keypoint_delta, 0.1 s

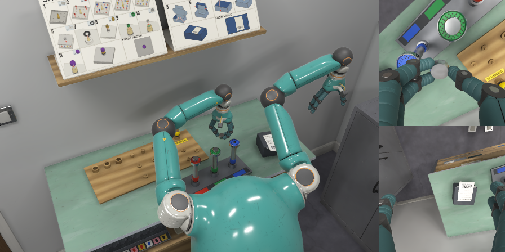R 568 970 1204, 0 100 0, -97 0 -26, 126, tips 0 -75 146, 12 74 147, -12 74 147. L 133 1147 1221, 0 100 0, -97 0 23, 16, tips 0 16 145, 12 -18 146, -12 -17 146. Base. Camera 1376, -1 67 74, 100 1 0

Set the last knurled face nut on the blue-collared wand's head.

R500500500 L544504501516500492489500509t500486494i500511496m500510497 B500500500
